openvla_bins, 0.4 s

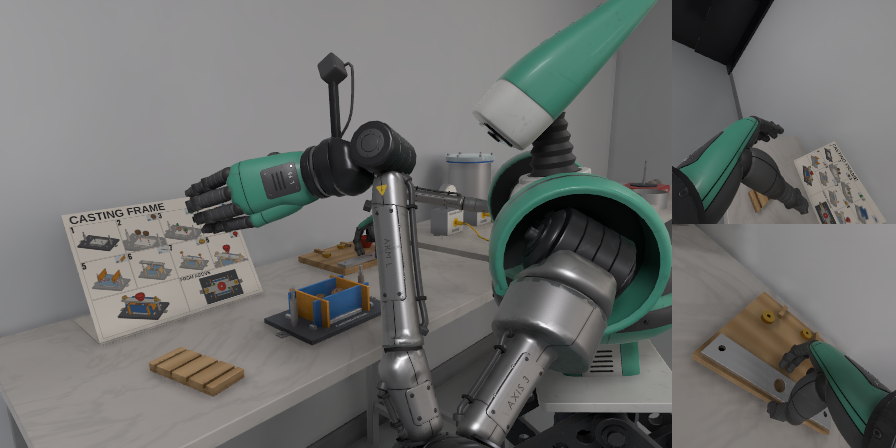R 103 90 1531, 5 98 19, -68 -10 72, 53, tips 15 13 124, 23 80 125, 6 81 125, -10 41 66, -21 39 60. L -129 -50 639, -44 6 90, 86 -27 44, 96, tips 15 12 123, 21 -106 124, 4 -106 125, -13 -107 122, -28 -104 102. Base. Camera 455, -4 -98 -21

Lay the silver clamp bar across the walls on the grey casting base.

128 131 128 128 128 128 104 128 133 128 128 124 128 128 123 128 128 128 128 128 128 128 128 128 128 128 128 128 255 128 128 128 128 128 128 128 128 128 128 128 128 128 128 128 128 128 128
